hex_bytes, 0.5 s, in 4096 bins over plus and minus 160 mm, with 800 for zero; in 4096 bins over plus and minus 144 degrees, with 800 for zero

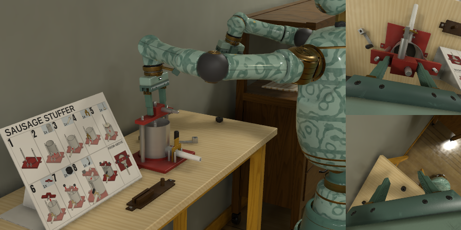R 224 532 2275, -25 96 8, 92 21 34, 71. L -53 550 1744, 8 100 -5, -53 0 -85, 68. Base. Camera 727, 0 31 95, 100 0 0

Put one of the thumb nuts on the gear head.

8008008008008008005A27E77EC5C47FD7FA806620800800800
